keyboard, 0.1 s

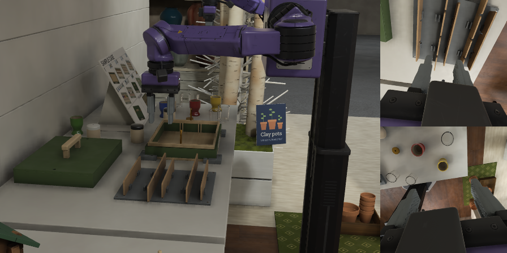R 85 212 2124, 0 100 0, 10 0 100, 94. L -71 346 1265, 0 100 0, 99 0 -10, 40. Base. Camera 533, 0 28 96, 100 -2 0

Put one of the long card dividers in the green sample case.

L> a1 f20 w2 x16
